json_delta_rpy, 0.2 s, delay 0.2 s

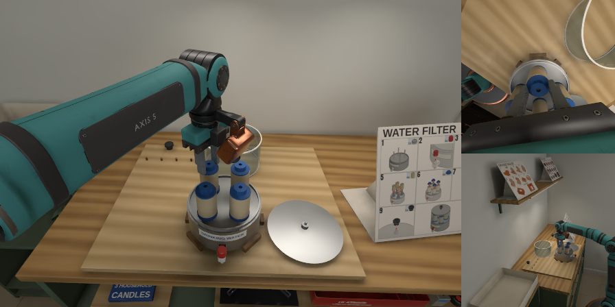R 525 -381 188, 0 0 -100, 65 -76 0, 41. Camera 65 -326 573, 77 -19 -61, -23 -97 1

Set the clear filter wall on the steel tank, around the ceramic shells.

{"arm": {"position": {"x": 9.8, "y": -5.3, "z": 31.7}, "rotation": {"roll": 0.0, "pitch": 0.1, "yaw": 2.0}}}
